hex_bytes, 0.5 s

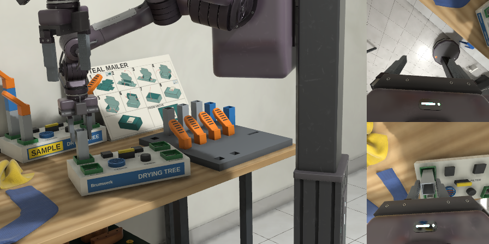R -331 476 1634, 0 100 1, 92 0 39, 40. L -234 184 1109, 0 100 0, 36 0 93, 110. Base. Camera 616, -1 26 96, 100 4 0

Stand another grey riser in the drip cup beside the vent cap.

953A183C080B7F67789BD800800800800800800000800800800
